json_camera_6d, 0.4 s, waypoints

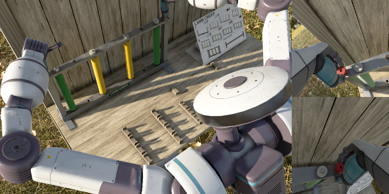R 107 -458 1502, 4 60 80, -1 -80 60, 41, tips 21 28 153, 34 89 154, 9 88 154. L -483 -116 1264, 3 61 79, 73 53 -43, 24, tips 21 -35 153, 33 -82 154, 8 -78 154. Base. Camera 1326, -4 -60 -80
{"right": {"position": [0.107, -0.458, 1.502], "rotation": [-0.999, 0.033, 0.023, -0.012, -0.797, 0.603], "gripper": 0.041, "thumb": [0.021, 0.028, 0.153], "index": [0.034, 0.089, 0.154], "middle": [0.009, 0.088, 0.154]}, "left": {"position": [-0.483, -0.116, 1.264], "rotation": [0.687, -0.587, 0.428, 0.726, 0.534, -0.433], "gripper": 0.024, "thumb": [0.021, -0.035, 0.153], "index": [0.033, -0.082, 0.154], "middle": [0.008, -0.078, 0.154]}, "base": [0.000, 0.000, 0.000]}

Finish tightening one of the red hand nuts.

{"right": {"position": [0.107, -0.460, 1.505], "rotation": [-0.999, 0.037, 0.017, -0.019, -0.797, 0.604], "gripper": 0.032, "thumb": [0.021, 0.032, 0.153], "index": [0.034, 0.084, 0.154], "middle": [0.009, 0.084, 0.154]}, "left": {"position": [-0.484, -0.116, 1.266], "rotation": [0.693, -0.586, 0.420, 0.720, 0.536, -0.440], "gripper": 0.009, "thumb": [0.019, -0.070, 0.139], "index": [0.030, -0.063, 0.148], "middle": [0.009, -0.066, 0.150]}, "base": [0.000, 0.000, 0.000]}
